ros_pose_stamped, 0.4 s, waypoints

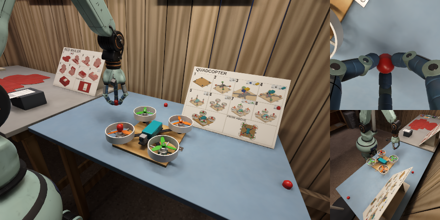R 399 22 118, 1 1 -100, -14 99 1, 18, tips 0 -17 146, 15 9 146, -14 8 146. Base. Camera -109 -419 406, 83 33 -45, 40 -92 7
pose: {position: {x: 0.3985, y: 0.0219, z: 0.1179}, orientation: {x: -0.072, y: 0.997, z: 0.003, w: 0.003}}
gripper: {position: 0.0178}
thumb: {thumb_x: 0.0000, thumb_y: -0.0169, thumb_z: 0.1462}
index: {index_x: 0.0152, index_y: 0.0091, index_z: 0.1463}
middle: {middle_x: -0.0137, middle_y: 0.0084, middle_z: 0.1464}
base: {forward: 0.0000, left: 0.0000, turn_left: 0.000}

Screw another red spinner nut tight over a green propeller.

pose: {position: {x: 0.4358, y: -0.0565, z: 0.1159}, orientation: {x: -0.359, y: 0.933, z: -0.004, w: 0.003}}
gripper: {position: 0.0030}
thumb: {thumb_x: 0.0000, thumb_y: -0.0022, thumb_z: 0.1394}
index: {index_x: -0.0030, index_y: -0.0014, index_z: 0.1356}
middle: {middle_x: 0.0042, middle_y: -0.0021, middle_z: 0.1352}
base: {forward: -0.0001, left: -0.0002, turn_left: 0.000}
